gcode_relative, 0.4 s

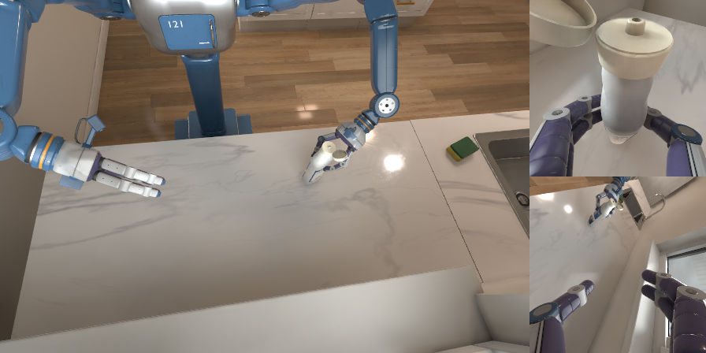R 708 -76 352, 19 82 -54, 53 38 76, 66, tips 0 -42 145, 12 41 147, -12 41 147. L 583 369 113, 37 -69 -62, -87 -49 2, 40, tips 0 33 145, 12 -23 146, -12 -23 146. Camera 939 77 837, -41 13 -90, 15 99 7

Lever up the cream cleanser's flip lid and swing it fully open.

T1 G91 G1 X-0.4 Y0.4 Z0.2 A0.0 B0.0 C0.0 S126.1
T1 M100 (thumb) 0.0 -30.4 1.5
T1 M100 (index) 0.0 33.1 0.4
T1 M100 (middle) 0.0 33.1 0.4
T2 G91 G1 X-4.5 Y7.3 Z7.9 A0.0 B0.0 C0.0 S44.9
T2 M100 (thumb) 0.0 22.1 4.4
T2 M100 (index) 0.0 -16.2 4.3
T2 M100 (middle) 0.0 -16.9 4.2
